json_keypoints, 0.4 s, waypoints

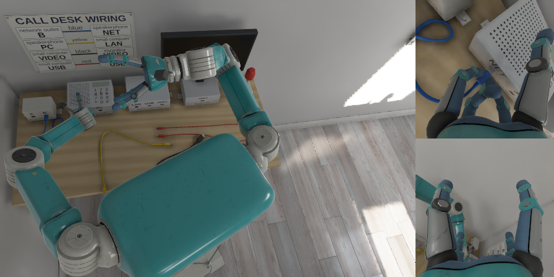R 304 52 630, 27 96 -7, 96 -27 -4, 126, tips 0 -73 123, 72 0 123, 0 72 123, -72 0 123. L 624 122 43, 59 -6 -81, 78 -20 59, 63, tips 0 94 111, 12 0 123, 0 17 79, -10 0 121. Base. Camera -116 159 1196, 30 -35 -89, -54 -83 15
{"right": {"points": [272.4, -63.7, 638.3, 233.9, 71.3, 633.0, 374.5, 32.1, 626.8], "thumb": [0.0, -72.5, 123.2], "index": [72.4, 0.0, 123.3], "middle": [0.0, 72.4, 123.3], "ring": [-72.4, 0.0, 123.3]}, "left": {"points": [553.1, 128.8, 139.8, 656.2, 113.2, 67.4, 590.9, 130.1, 18.6], "thumb": [0.0, 93.8, 110.6], "index": [12.2, 0.0, 123.2], "middle": [0.0, 17.1, 79.0], "ring": [-9.6, 0.0, 120.7]}, "base": [0.0, 0.0, 0.000]}

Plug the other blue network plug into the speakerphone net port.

{"right": {"points": [272.9, -63.9, 638.2, 234.4, 71.1, 632.9, 375.0, 31.9, 626.6]}, "left": {"points": [559.3, 136.3, 140.8, 660.7, 114.3, 67.6, 594.5, 127.2, 19.1], "thumb": [0.0, 94.1, 110.8], "index": [-7.3, 0.0, 112.1], "middle": [0.0, 16.8, 78.7], "ring": [6.8, 0.0, 110.8]}}
